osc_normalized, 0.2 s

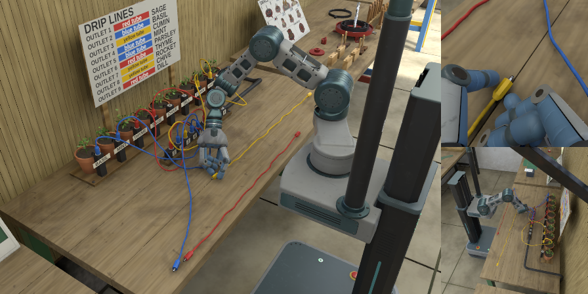R 428 137 3, -31 59 -75, 91 -4 -40, 16, tips 0 -41 157, -17 0 122, 0 -6 144, 23 0 94. Base. Camera -217 1057 916, 45 -68 -58, -84 -54 -1

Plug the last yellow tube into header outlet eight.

[-0.001, 0.002, -0.004, 0.000, 0.000, 0.000, 0.84, 0.000, 0.000, 0.000, 0.000, 0.000, 0.000, 0.000, -0.007, -0.010, 0.000, 0.000, 0.000, 0.000, 0.000, 0.000]
